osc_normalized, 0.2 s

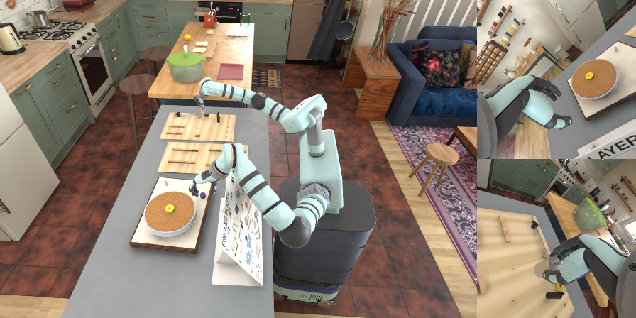R 711 -452 159, 0 0 -100, 57 -82 0, 25, tips 13 20 105, 20 57 105, 5 58 105. L 503 332 323, 0 -1 -100, -98 -20 0, 43, tips 12 -12 104, 20 -67 105, 6 -67 105. Base. Camera 304 975 1089, 9 -73 -68, -99 -13 1

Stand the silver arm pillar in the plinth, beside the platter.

[0.001, -0.003, -0.002, 0.000, 0.000, 0.000, 0.75, 0.000, 0.000, 0.000, 0.000, 0.000, 0.000, 0.000, 0.000, 0.000, 0.003, -0.006, 0.000, 0.000, 0.000, 0.000, -0.06, 0.000, 0.000, 0.000, 0.000, 0.000, 0.000, 0.000, 0.000, 0.000, -0.018, -0.137, 0.148]
